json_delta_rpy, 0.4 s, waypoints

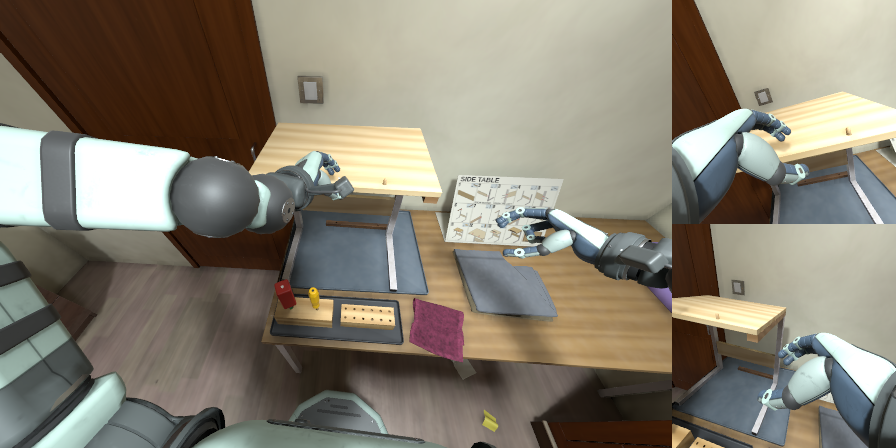R 415 -277 506, 21 70 -68, 98 -11 19, 50, tips 13 8 105, 20 71 105, 5 70 105, -9 34 56. L 484 41 552, 45 -50 -74, -89 -30 -35, 46, tips 12 -10 104, 20 -68 106, 6 -69 106, -8 -34 55. Base. Head 6 48. Camera 132 6 822, 67 7 -74, 10 -100 0

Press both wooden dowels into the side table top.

{"right": {"position": {"x": -4.1, "y": 2.5, "z": 1.9}, "rotation": {"roll": -0.1, "pitch": -0.2, "yaw": 0.0}, "thumb": {"thumb_x": 0.3, "thumb_y": 0.6, "thumb_z": 0.1}, "index": {"index_x": 0.0, "index_y": 0.1, "index_z": 0.0}, "middle": {"middle_x": 0.0, "middle_y": 0.2, "middle_z": 0.0}, "ring": {"ring_x": 0.0, "ring_y": 0.0, "ring_z": 0.3}}, "left": {"position": {"x": -4.2, "y": 2.6, "z": 1.5}, "rotation": {"roll": -0.1, "pitch": -0.2, "yaw": 0.0}, "thumb": {"thumb_x": 0.1, "thumb_y": 0.3, "thumb_z": 0.0}, "index": {"index_x": 0.0, "index_y": 0.2, "index_z": 0.0}, "middle": {"middle_x": 0.0, "middle_y": -0.1, "middle_z": 0.0}, "ring": {"ring_x": 0.0, "ring_y": 0.0, "ring_z": -0.1}}, "base": {"forward": 37.7, "left": -20.6, "turn_left": -1.0}}
